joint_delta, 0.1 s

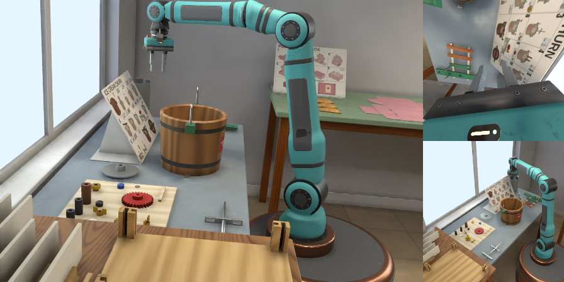R joints 16 7 86 0 86 43, 708 -182 307, 0 1 -100, 86 51 0, 35. Base. Camera 168 1664 645, 15 -94 -31, -98 -18 8

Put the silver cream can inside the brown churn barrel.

R537549456496492684500 B500500500
